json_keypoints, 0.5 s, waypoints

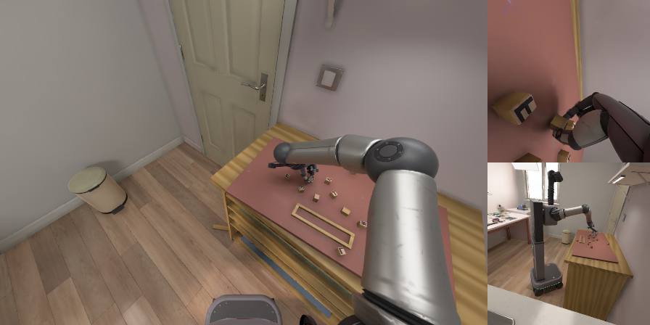R 534 -264 892, -38 -44 -82, 76 -65 0, 8, tips 14 24 104, 14 52 104, 6 38 52, -8 37 47. Base. Head 0 48. Camera 130 -2 1431, 67 0 -74, 0 -100 0
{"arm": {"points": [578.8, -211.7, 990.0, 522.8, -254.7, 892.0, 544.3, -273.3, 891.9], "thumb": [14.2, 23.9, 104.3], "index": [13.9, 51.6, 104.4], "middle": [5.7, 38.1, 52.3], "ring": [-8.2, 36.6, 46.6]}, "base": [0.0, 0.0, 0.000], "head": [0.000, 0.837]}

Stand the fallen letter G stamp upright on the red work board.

{"arm": {"points": [582.5, -206.9, 986.7, 529.7, -252.5, 888.6, 544.8, -265.6, 888.5], "thumb": [14.2, 34.9, 101.3], "index": [15.0, 42.5, 101.3], "middle": [5.7, 38.1, 52.2], "ring": [-8.2, 36.1, 47.0]}, "base": [-0.2, 0.0, 0.000]}
